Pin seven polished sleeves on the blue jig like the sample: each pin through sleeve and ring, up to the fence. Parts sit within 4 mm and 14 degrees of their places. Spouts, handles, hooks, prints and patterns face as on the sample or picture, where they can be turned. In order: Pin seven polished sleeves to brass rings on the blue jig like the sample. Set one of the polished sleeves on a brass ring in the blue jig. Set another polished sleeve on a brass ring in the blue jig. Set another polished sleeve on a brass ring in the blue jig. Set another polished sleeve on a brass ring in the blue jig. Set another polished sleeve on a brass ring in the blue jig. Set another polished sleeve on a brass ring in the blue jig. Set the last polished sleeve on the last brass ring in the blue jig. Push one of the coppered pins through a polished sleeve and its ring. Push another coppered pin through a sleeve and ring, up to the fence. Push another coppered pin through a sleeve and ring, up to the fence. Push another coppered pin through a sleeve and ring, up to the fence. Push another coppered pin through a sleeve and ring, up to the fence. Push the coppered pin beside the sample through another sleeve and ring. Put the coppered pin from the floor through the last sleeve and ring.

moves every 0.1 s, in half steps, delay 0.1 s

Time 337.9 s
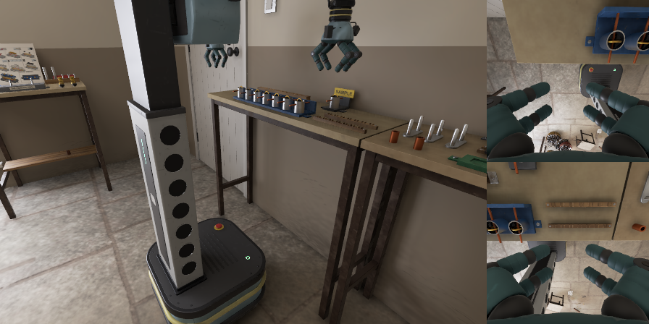C525 R565520451500600500558500418044t519470614i519530614m481530614r481470614e560457375 L465526570500600500557500418044t519530614i519470614m481470614r481530614e389464560

hold
hold
hold
hold
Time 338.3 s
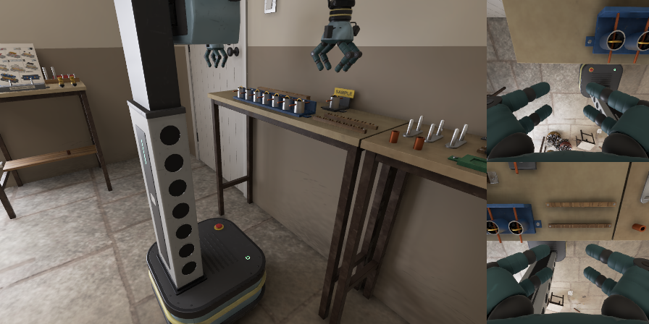C525 R565520451500600500558500418044t519470614i519530614m481530614r481470614e560457375 L465526570500600500557500418044t519530614i519470614m481470614r481530614e389464560

done
